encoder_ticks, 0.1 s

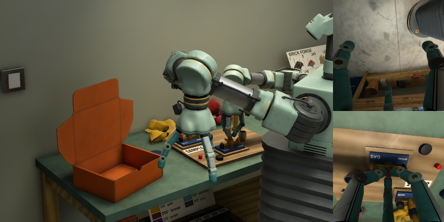R joints 70 43 -68 111 -147 128 158, 462 -212 85, 0 1 -100, 76 65 0, 10, tips 0 -13 146, 11 6 146, -13 6 146. L joints 113 20 62 105 18 128 91, 183 581 334, 0 0 -100, 0 -100 0, 142, tips 0 82 147, 71 -41 147, -71 -41 147. Torso joints 393. Base. Camera -419 1669 913, 50 -80 -33, -85 -53 0
2839,2538,1277,3313,379,3501,3841,10,0,-13,146,11,6,146,-13,6,146,3332,2276,2753,3243,2253,3504,3084,142,0,82,147,71,-41,147,-71,-41,147,393,0,0,2048

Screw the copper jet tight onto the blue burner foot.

2891,2551,1203,3313,448,3423,3514,15,0,-15,146,14,7,146,-14,7,146,3332,2276,2753,3243,2252,3504,3084,142,0,82,147,71,-41,147,-71,-41,147,393,0,0,2048
